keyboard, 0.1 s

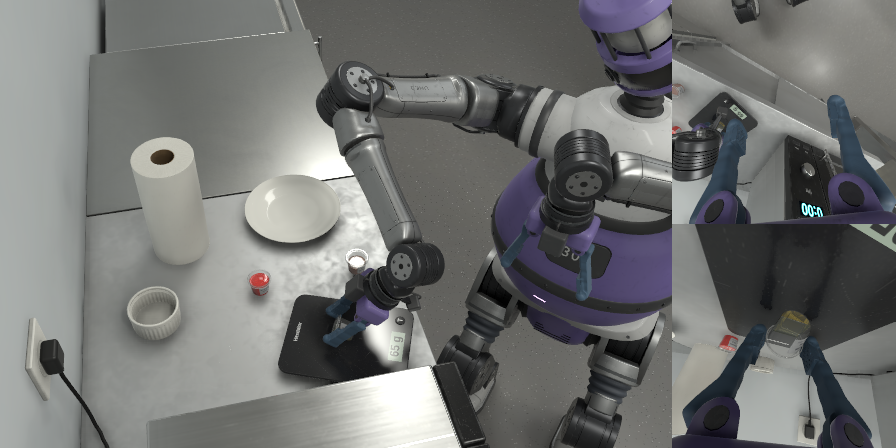R 4 1001 716, -59 81 4, -7 0 -100, 44. L 310 791 658, 0 100 0, 85 0 -53, 100. Camera 1050, 0 72 69, 100 0 0

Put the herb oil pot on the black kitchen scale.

R> f1 z13
